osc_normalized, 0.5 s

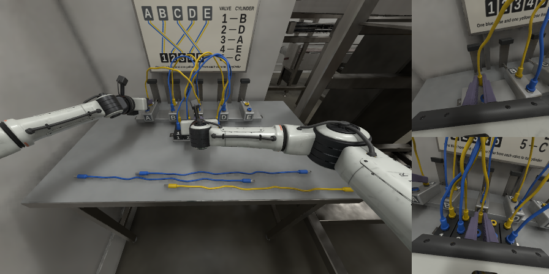R 669 34 73, 90 8 -43, 9 -100 0, 12. L 775 288 105, 90 -8 -42, -8 -100 1, 13. Base. Head 0 43. Camera 154 0 442, 73 0 -68, 0 -100 0

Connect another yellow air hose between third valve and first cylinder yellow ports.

[0.002, 0.000, 0.000, 0.000, -0.004, 0.000, 0.57, 0.000, 0.000, 0.000, 0.000, 0.000, 0.000, 0.57, 0.000, 0.000, 0.000, 0.000, 0.000]
